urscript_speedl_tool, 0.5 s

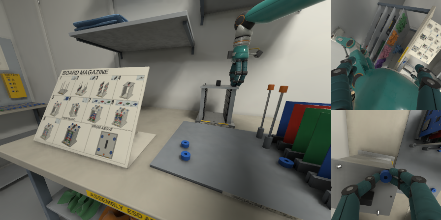R 319 18 523, 1 100 1, -16 1 -99, 19, tips 0 -20 145, 12 15 147, -12 15 147. L -242 144 -363, 21 58 79, -25 -75 62, 126, tips 0 75 145, 12 -74 147, -12 -74 147. Base. Head -46 16. Camera 229, 0 28 96, 100 0 0

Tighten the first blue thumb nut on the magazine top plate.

speedl(in_tool([0.001, -0.001, -0.001, -0.02, 0.01, 1.95]), a=5) # right
rq_move(253) # right
set_thumb([0.000, 0.021, -0.011]) # right
set_index([0.000, -0.015, -0.006]) # right
set_middle([0.000, -0.015, -0.007]) # right
speedl(in_tool([0.000, 0.000, 0.000, 0.00, 0.00, 0.00]), a=5) # left
rq_move(0) # left
set_thumb([0.000, 0.000, 0.000]) # left
set_index([0.000, 0.000, 0.000]) # left
set_middle([0.000, 0.000, 0.000]) # left
set_base([0.000, 0.000, 0.000])
set_head([0.00, 0.00])
